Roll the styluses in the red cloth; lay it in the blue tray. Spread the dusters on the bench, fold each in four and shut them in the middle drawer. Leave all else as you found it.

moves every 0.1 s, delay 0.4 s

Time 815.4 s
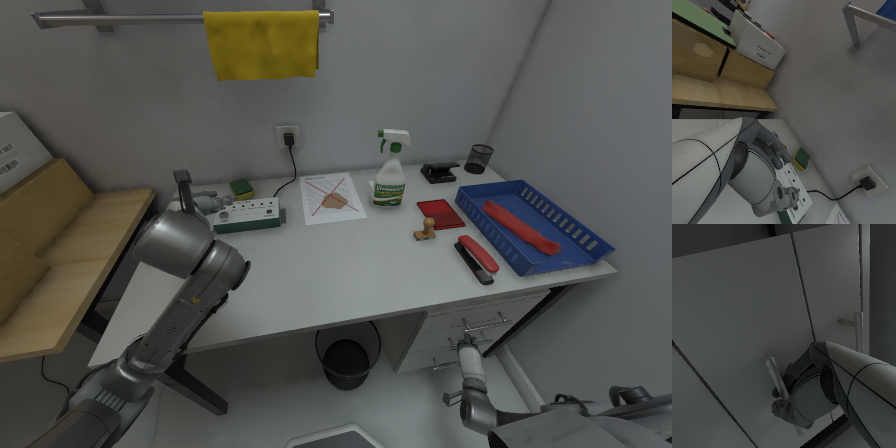C543 R618730336552560561486435575004t517540634i525557636m506564636r489559632e605634263 L435583361533537587594479473034t515474634i525424635m506424635r489424631e402627272 E489543

Rt502519491i497486494m500493497
Rt502521491i497486494m500493497r500495498
Rt502524489i496485493m499493497r500496498
Rt502525488i496485493
Rt502525488
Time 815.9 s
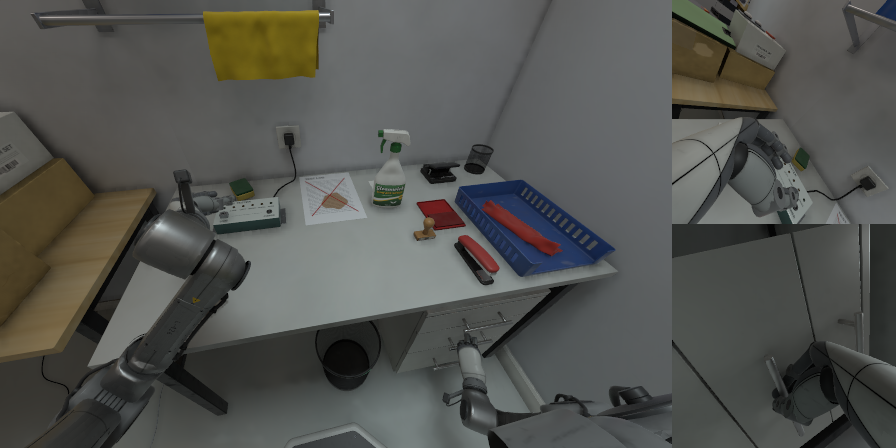C543 R618730337552560561486436575000t517543634i525555635m507563635r489559632e605634263 L435583361533537587594479473034t515474634i525424635m506424635r489424631e402627272 E489543

Rt502525489i501483493m500493497
Rt502525489
R500498497t501525489
R500498495t501526488i497484493
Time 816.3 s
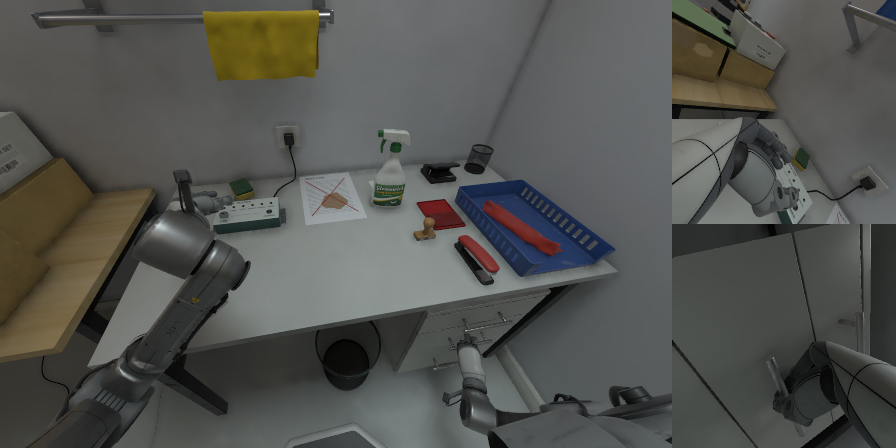C543 R617730337552560561486436575000t518544633i519555635m506561635r488558631e605634263 L435583361533537587594479473034t515474634i525424635m506424635r489424631e402627272 E489543

R500499493t501526488r500497499
R501498491t501525489
R501498490t501525488i500480491
R502498489t501525489
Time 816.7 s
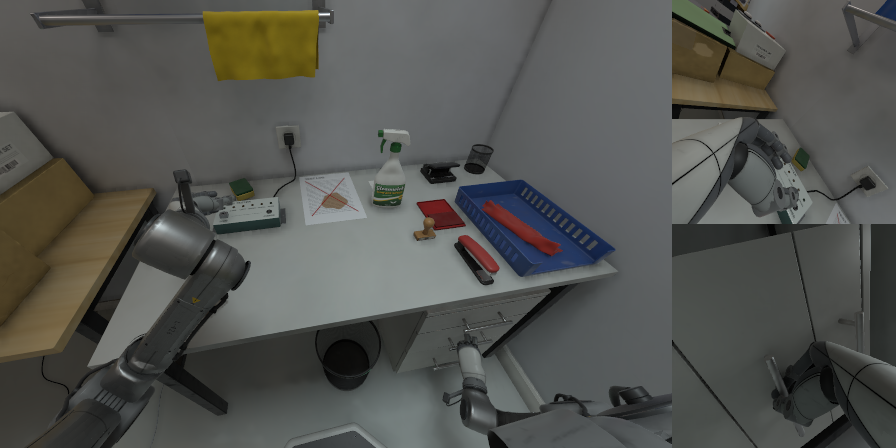C543 R618730337552560561486436575000t518544633i525554635m507561635r489558631e605634263 L435583361533537587594479473034t515474634i525424635m506424635r489424631e402627272 E489543

R501498489t500525488m499492496
R501498489t500525488i496485493
R500498490t500525488i495486494
R500498492t500525488
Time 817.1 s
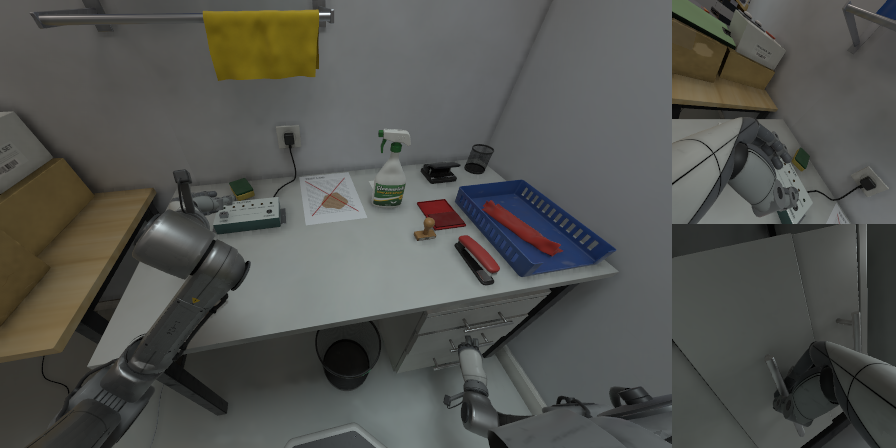C543 R618730335552560561486436575000t518544633i523555636m507561635r488559631e605634262 L435583361533537587594479473034t515474634i525424635m506424635r489424631e402627272 E489543

R501498493t500525489
R501498492t500525489
R501498492t500525489i496484493
R501498492t500525489
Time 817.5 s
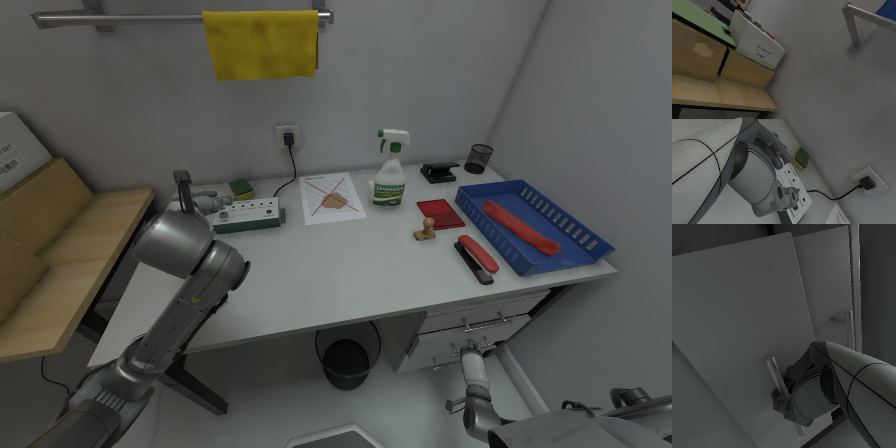C543 R618730331552560561486436575000t518544633i525554636m506561635r488558631e606634260 L434583361533537587594479473034t515474634i525424635m506424635r489424631e402627272 E489543

R500498493t500525489i495486494m500493497
R500498492t500526488
R500498493t500526488
Rt499525488i498482492
